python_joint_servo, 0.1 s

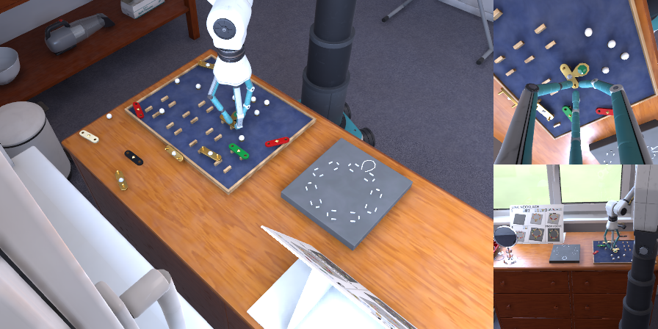R joints -3 86 -54 123 46 -48 2, 257 -450 35, 0 0 -100, 63 77 0, 15, tips 0 -14 200, 12 7 200, -12 7 200. Torso joints 548. Base. Camera 998 -736 837, -58 24 -78, 42 91 -3
arm.servo_j([-0.061, 1.508, -0.949, 2.141, 0.804, -0.833, 0.030])
arm.gripper.move(0.015)
arm.move_thumb(0.000, -0.014, 0.200)
arm.move_index(0.012, 0.007, 0.200)
arm.move_middle(-0.012, 0.007, 0.200)
torso.move(0.548)
base.move(0.000, 0.000, 0.000)

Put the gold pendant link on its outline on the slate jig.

arm.servo_j([-0.062, 1.507, -0.949, 2.141, 0.801, -0.832, 0.032])
arm.gripper.move(0.010)
arm.move_thumb(0.000, -0.010, 0.200)
arm.move_index(0.009, 0.005, 0.200)
arm.move_middle(-0.009, 0.005, 0.200)
